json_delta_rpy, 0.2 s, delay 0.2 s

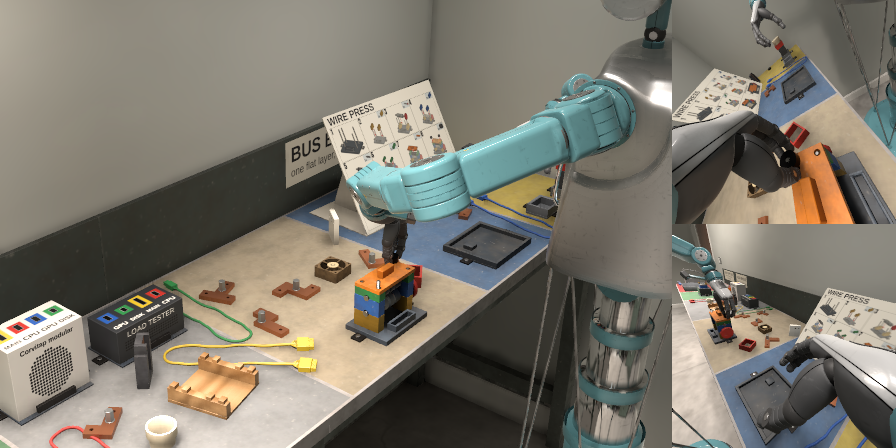R 333 -174 192, -29 50 -82, 87 50 0, 72, tips 15 3 124, 24 90 126, 7 90 125. L 395 276 124, 0 1 -100, -29 96 1, 22, tips 16 -29 124, 25 -66 126, 7 -66 125. Base. Camera -530 1637 1002, 55 -71 -44, -78 -62 1

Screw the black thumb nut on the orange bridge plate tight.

{"right": {"grip": 0.76}, "left": {"position": {"x": 0.2, "y": -0.5, "z": -0.3}, "rotation": {"roll": -0.3, "pitch": 0.0, "yaw": -22.3}, "grip": 0.07, "thumb": {"thumb_x": 0.0, "thumb_y": -1.9, "thumb_z": -1.0}, "index": {"index_x": -0.1, "index_y": 1.1, "index_z": 0.0}, "middle": {"middle_x": 0.0, "middle_y": 1.2, "middle_z": 0.0}}}
